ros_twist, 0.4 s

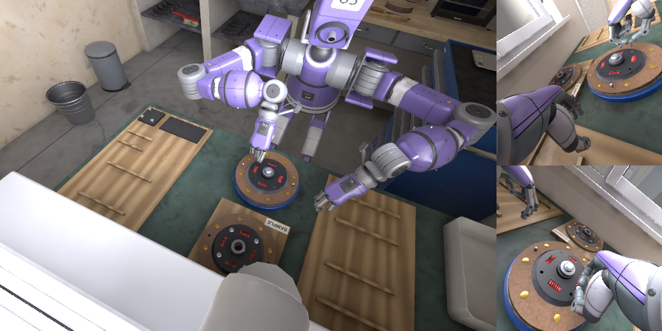R 443 -62 77, -2 0 -100, 100 4 -2, 1, tips 18 34 106, 19 57 108, 6 44 67, -10 42 60. L 522 188 72, 0 0 -100, -69 72 0, 43, tips 14 -18 124, 23 -75 126, 6 -76 126, -10 -40 66. Base. Camera 960 51 730, -57 -17 -80, -39 92 7

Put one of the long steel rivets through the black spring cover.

right_twist: {linear: {x: 0.000, y: 0.000, z: -0.020}, angular: {x: -0.01, y: 0.00, z: -0.03}}
right_gripper: {position: 0.000}
right_thumb: {thumb_x: 0.000, thumb_y: 0.000, thumb_z: 0.000}
right_index: {index_x: 0.000, index_y: 0.000, index_z: 0.000}
right_middle: {middle_x: 0.000, middle_y: 0.000, middle_z: 0.000}
right_ring: {ring_x: 0.000, ring_y: 0.000, ring_z: 0.000}
left_twist: {linear: {x: 0.000, y: 0.000, z: 0.000}, angular: {x: 0.00, y: 0.00, z: 0.00}}
left_gripper: {position: 0.043}
left_thumb: {thumb_x: 0.000, thumb_y: 0.000, thumb_z: 0.000}
left_index: {index_x: 0.000, index_y: 0.000, index_z: 0.000}
left_middle: {middle_x: 0.000, middle_y: 0.000, middle_z: 0.000}
left_ring: {ring_x: 0.000, ring_y: 0.000, ring_z: 0.000}
cmd_vel: {linear: {x: 0.000, y: 0.000}, angular: {z: 0.000}}
